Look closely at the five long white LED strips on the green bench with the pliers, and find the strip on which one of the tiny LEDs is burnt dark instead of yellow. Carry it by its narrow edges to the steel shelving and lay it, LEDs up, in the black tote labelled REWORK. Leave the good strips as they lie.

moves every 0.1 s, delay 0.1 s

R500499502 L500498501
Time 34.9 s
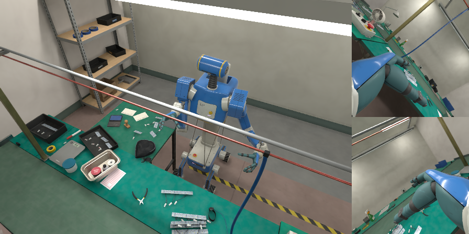C542 R490738486521512403405480477096t515488623i521606624m504606625e513817566 L608781449401491488488495599096t515512623i521394624m504394625e650818556

Rm500498500
Ri498500500m500481499
R499498501i496500500m500456485
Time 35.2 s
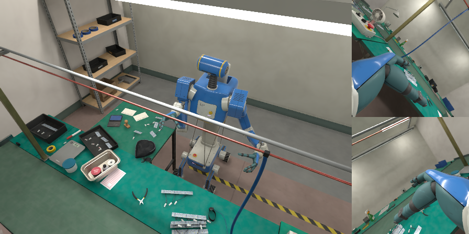C542 R490738486521512403405480477096t515488623i521606624m504604625e513817566 L608781449401491488488495599096t515512623i521394624m504394625e651818556

Ri495500500m501445462
Rm502460457
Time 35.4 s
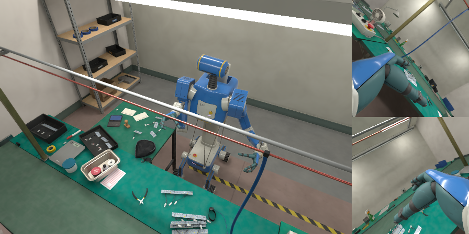C542 R490738486521512403405480477086t515488623i518605624m504571617e513817566 L608781449401491488488495599096t515512623i521394624m504394625e651818556

Ri498500500m502483470
hold
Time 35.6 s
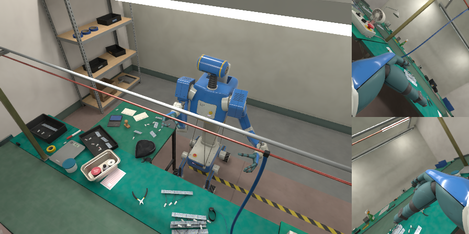C542 R490738486521512403405480477072t515488623i516604624m505545585e513817566 L608781449401491488488495599096t515512623i521394624m504394625e651818556

Rm500499494
Rt500501500i500499500m500500495
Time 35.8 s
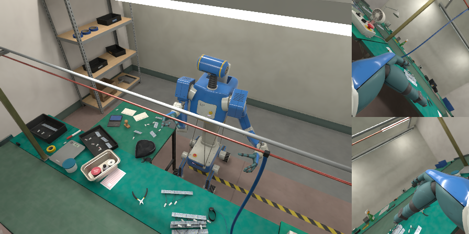C542 R490738486521512403405480477072t515488623i516605624m506543578e513817566 L608781449401491488488495599096t515512623i521394624m504394625e651818556

R500504496502499503500t500512501i500489501e485501505
R501512487506497509500t500513501i500487501e462501511
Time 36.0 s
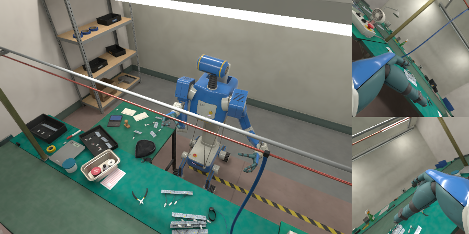C542 R490738486521512403405480477070t515489623i516604624m506544575e513817566 L608781449401491488488495599096t515512623i521394624m504394625e651818556

R502520477510495515500t500513499i499485495e441497515
R497501502500500499500t500511493i500486487
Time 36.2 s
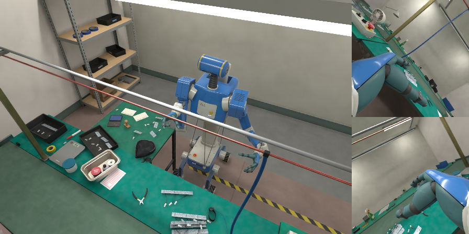C542 R491739485521513403405478476051t515501624i515590624m506544574e511817567 L608782448401490488488495599096t515512623i521394624m504394625e650818556

Rt500513485i500487484
Rt500511485i500497493
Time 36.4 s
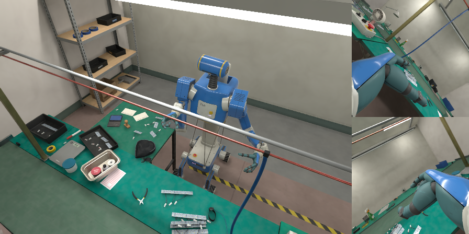C542 R491739485521513403405479476040t515508620i515582616m506544574e511817567 L608782448401490488488495599096t515512623i521394624m504394625e650818556

Rt500504491i501498494
Rt500501498i500500499
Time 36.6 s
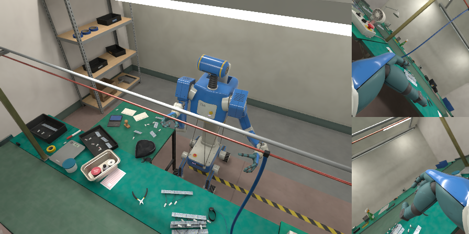C542 R491739485521513403405479476032t516515609i516579610m506544574e511817567 L608781449401490488488495599096t515512623i521394624m504394625e650818556

R498497502t500501498i501498497 L499496502
R498491502i500499499e499491499 L499490502e500492499
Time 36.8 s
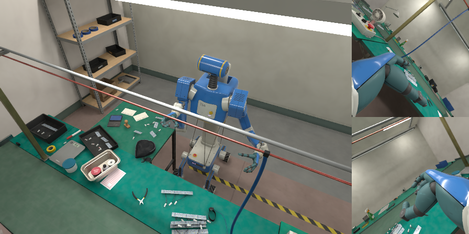C542 R491739485521513403405479476032t516515609i516578609m506544574e511817567 L608781449401490488488495599096t515512623i521394624m504394625e650818556

R499482501e500483499 L499481501e500483499
R500475501e500477498 L499475501e501478499
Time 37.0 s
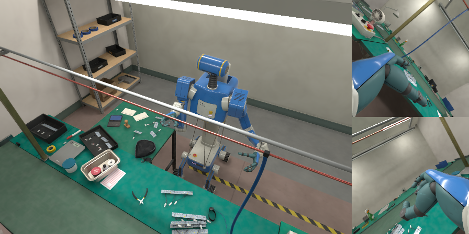C542 R490736485521513403405479476030t516516607i516577608m506544574e510814566 L608778449401491488488495599096t515512623i521394624m504394625e651815556

R501472502e500476495 L500473501e502477498
R500475502e500477497 L500475501e501479499
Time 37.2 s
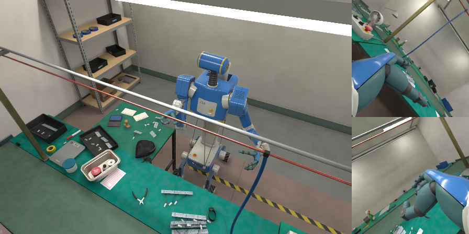C542 R490731485521513403405479476030t516516607i516577608m506544574e510811566 L608773449401491488488495599096t515512623i521394624m504394625e651812555

R499479501e501479501 L500478501e499479500
R499486501e502484508 L500485501e497482502
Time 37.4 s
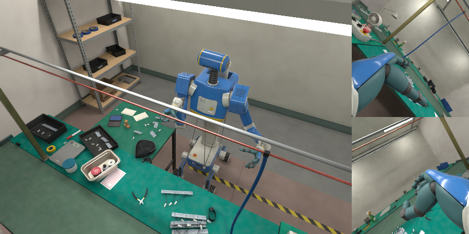C542 R490725485521513403405479476030t516516607i516577608m506544574e510804565 L608767448401491488488495599096t515512623i521394624m504394625e651805555

hold
hold
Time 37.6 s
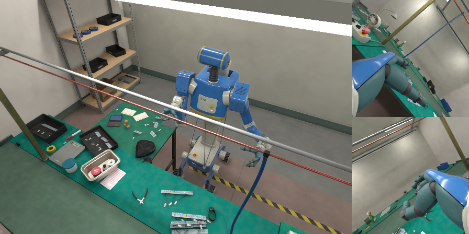C542 R490724485521513403405479476030t516516607i516577608m506544574e511802566 L608766448401491488488495599096t515512623i521394624m504394625e651803555

hold
hold
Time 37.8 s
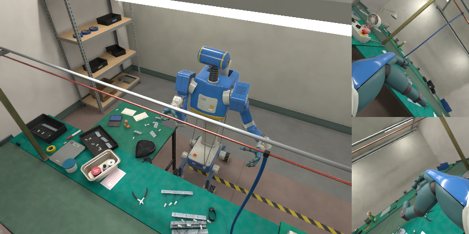C542 R490724485521513403405479476030t516516607i516577608m506544574e511802567 L608766449401491488488495599096t515512623i521394624m504394625e650803556

hold
R500506495503498506500e481502508 L499498502
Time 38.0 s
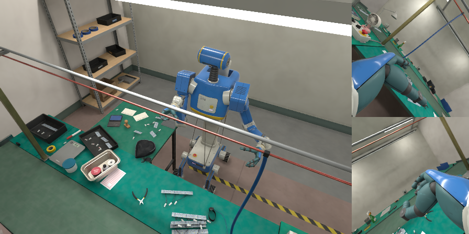C542 R490724485521513403405479476030t516516607i516577608m506544574e511802567 L608766448401491488488495599096t515512623i521394624m504394625e651803556

R501515488506495512500e460502516
R500522483508493516500e450499520
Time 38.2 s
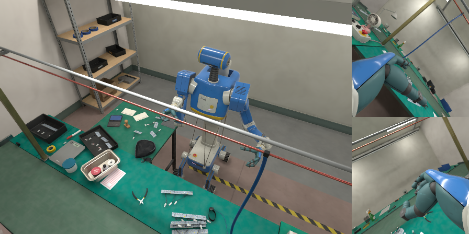C542 R491728482523519405408472472030t516516607i516577608m506544574e503802570 L608766449401491488488495599096t515512623i521394624m504394625e650803556

R500525479509492518500e455496517
R501528476511491521500e462493514
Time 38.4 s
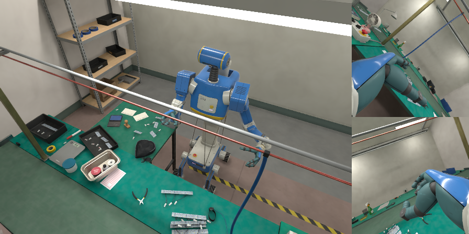C542 R491732479525526407413464467030t516516607i516577608m506544574e497802572 L608766449401491488488495599096t515512623i521394624m504394625e650803556

R503529475511491521500e466490510
R503530475511491521500
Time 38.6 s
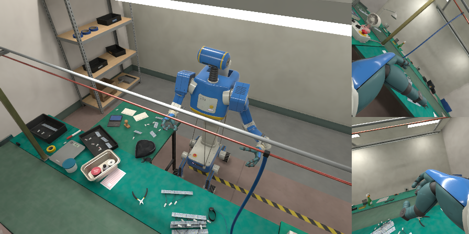C542 R491739473526538411422454458030t516516607i516577608m506544574e489801575 L608766449401491488488495599096t515512623i521394624m504394625e651803556

R503532475511491522500
R503533474511491521500
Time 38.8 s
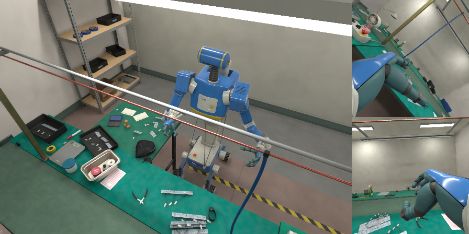C542 R492746468524549416432446449030t516516607i516577608m506544574e482798576 L608766449401491488488495599096t515512623i521394624m504394625e650803556

R503533473512490521500
R504535472512490521500
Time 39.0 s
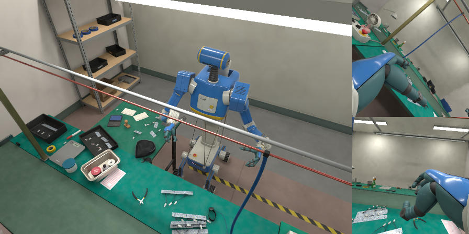C542 R493754462521559422445441441030t516516607i516577608m506544574e477795576 L608766449401491488488495599096t515512623i521394624m504394625e650803556

R504537471512490521500
R505538472511491520500
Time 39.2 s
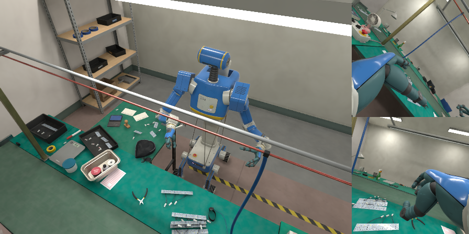C542 R494763456516569429460439432030t516516607i516577608m506544574e471791574 L608766449401491488488495599096t515512623i521394624m504394625e650803556

R505539472511492518500
R505541472511493516500
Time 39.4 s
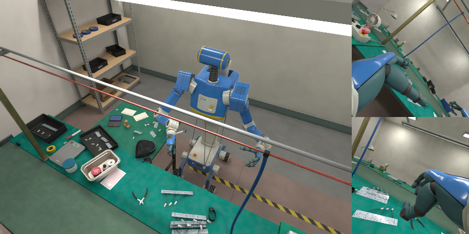C542 R495774448508578438476441423030t516516607i516577608m506544574e468785569 L608766449401491488488495599096t515512623i521394624m504394625e650803556

R505542472510493514500e498484478
R506542474508494511500
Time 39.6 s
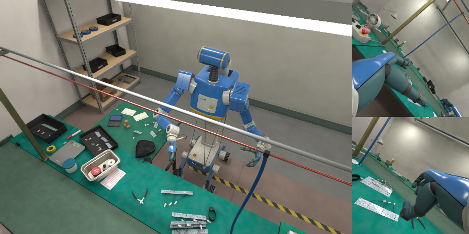C542 R495781444504582443484444419030t516516607i516577608m506544574e468783566 L608766449401491488488495599096t515512623i521394624m504394625e650803556

R505542475507495509500
R506540477506497506500
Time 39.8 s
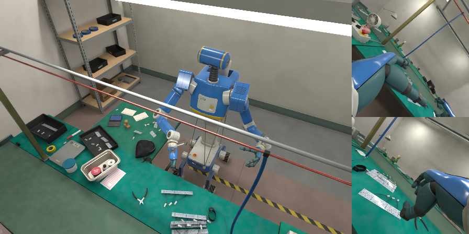C542 R497793437498586449493449414030t516516607i516577608m506544574e469780559 L608766449401491488488495599096t515512623i521394624m504394625e650803556

R505536480505498502500
R504532485504499500500
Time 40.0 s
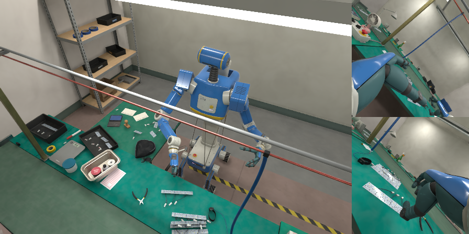C542 R498800433497587452496451413030t516516607i516577608m506544574e471780557 L608766449401491488488495599096t515512623i521394624m504394625e650803556

R502523489503500500500
R502512495
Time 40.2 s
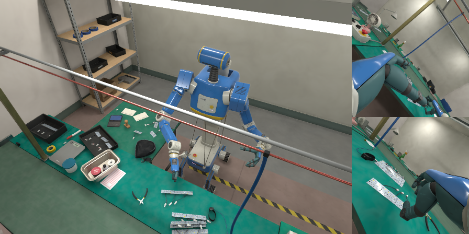C542 R498808429497589455496455411030t516516607i516577608m506544574e476780553 L608766448401491488488495599096t515512623i521394624m504394625e650803556

hold
hold
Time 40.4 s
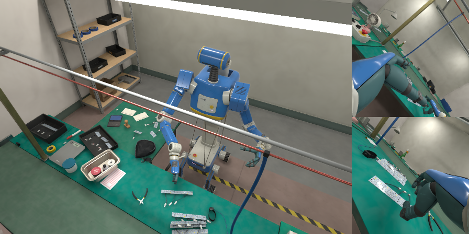C542 R499809429497589455496455411030t516516607i516577608m506544574e476780552 L608766449401491488488495599096t515512623i521394624m504394625e650803556

R499498502
R499499501
hold
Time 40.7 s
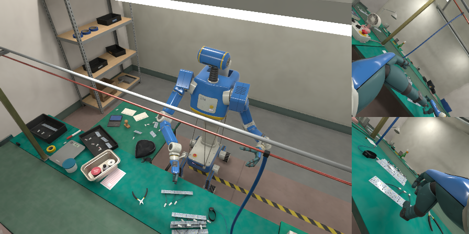C542 R499809429497589455496455411030t516516607i516577608m506544574e476780553 L608766449401491488488495599096t515512623i521394624m504394625e650803556

R500500498502500499500
R500503494505500499500
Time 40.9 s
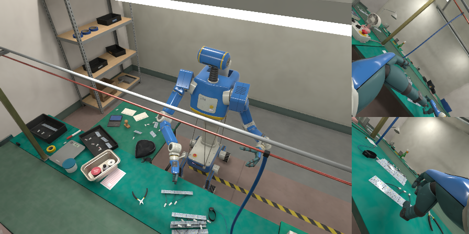C542 R499809429497589455496455411030t516516607i516577608m506544574e476780552 L608766449401491488488495599096t515512623i521394624m504394625e650803556

R500506490508500499500
R499509488511501500500
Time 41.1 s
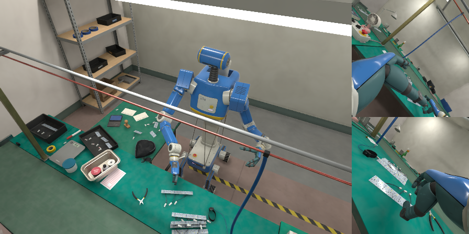C542 R499810428498591458496458409030t516516607i516577608m506544574e477778550 L608766449401491488488495599096t515512623i521394624m504394625e650803556

R499511486513501500500
R499511485514501499500
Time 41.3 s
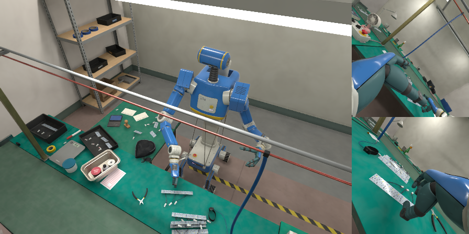C542 R499813424498595468495467406030t516516607i516577608m506544574e480772542 L608766449401491488488495599096t515512623i521394624m504394625e650803556

R499513486513501499500
R499516488510500499500
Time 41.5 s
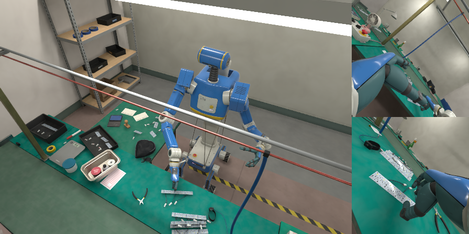C542 R498815422498597475494475403030t516516607i516577608m506544574e483769539 L608766449401491488488495599096t515512623i521394624m504394625e650803556

R499518493507500499500
R499518498
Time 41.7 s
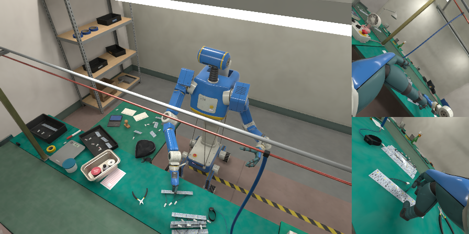C542 R498820419499599485494485401030t516516607i516577608m506544574e492762531 L608766448401491488488495599096t515512623i521394624m504394625e650803556

R499516501
R499510502
